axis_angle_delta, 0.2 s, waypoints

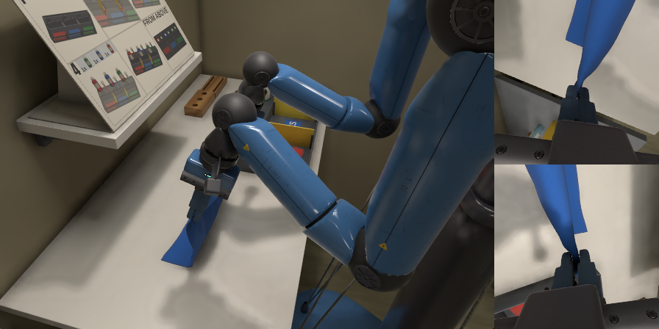R 422 -110 182, 31 1 -95, 95 0 31, 9. L 421 123 185, 30 18 -94, -95 0 -31, 3. Base. Camera 211 593 704, 18 -77 -62, -97 -25 3

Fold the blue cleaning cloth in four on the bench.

right position: -2.5 -0.1 -2.6; rotation: -0.15 0.99 0.00 2.8; gripper: 0.7
left position: -2.4 0.0 -2.7; rotation: -0.01 1.00 0.00 2.5; gripper: 0.4
base: 0.0 0.0 0.0
